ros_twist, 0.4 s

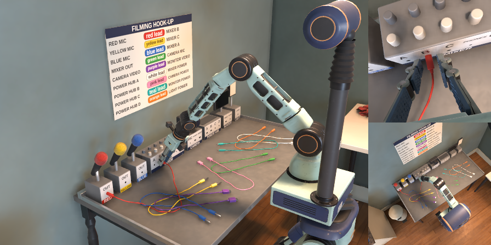R 682 82 56, 53 1 -84, 0 -100 0, 32. Base. Camera -361 1251 899, 57 -73 -39, -79 -61 -3

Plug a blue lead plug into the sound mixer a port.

twist: {linear: {x: -0.057, y: 0.013, z: 0.064}, angular: {x: -0.03, y: 0.03, z: 0.30}}
gripper: {position: 0.032}
cmd_vel: {linear: {x: 0.000, y: 0.000}, angular: {z: 0.000}}
